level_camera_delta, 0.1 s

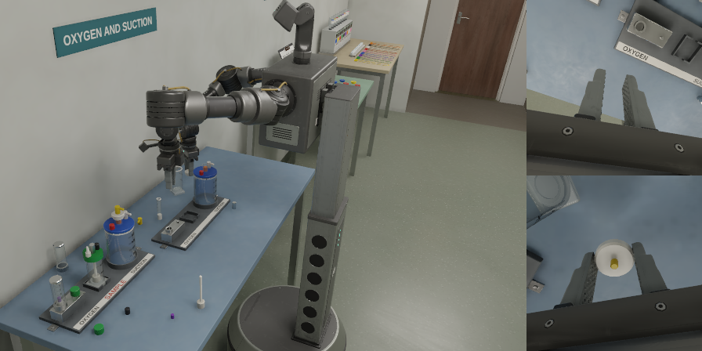R -288 987 1922, 0 100 0, -49 0 87, 40. L -273 770 1401, 0 100 0, 17 0 99, 21. Base. Camera 1052, 3 46 89, 100 -6 0

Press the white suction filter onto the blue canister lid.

R511446462500500499490 L500500500 B500500500
